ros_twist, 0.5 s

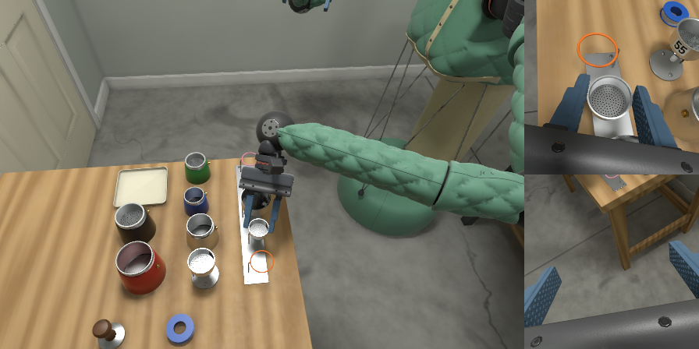R 592 -5 278, 37 70 -61, 89 -45 3, 110. L 824 577 86, 30 72 -63, 92 -38 0, 44. Camera 903 950 757, -13 -60 -79, -98 18 3

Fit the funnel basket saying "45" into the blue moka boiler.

right_twist: {linear: {x: 0.000, y: 0.000, z: 0.000}, angular: {x: 0.00, y: 0.00, z: 0.00}}
right_gripper: {position: 0.110}
left_twist: {linear: {x: 0.013, y: -0.010, z: 0.078}, angular: {x: 0.00, y: -0.01, z: -0.07}}
left_gripper: {position: 0.040}
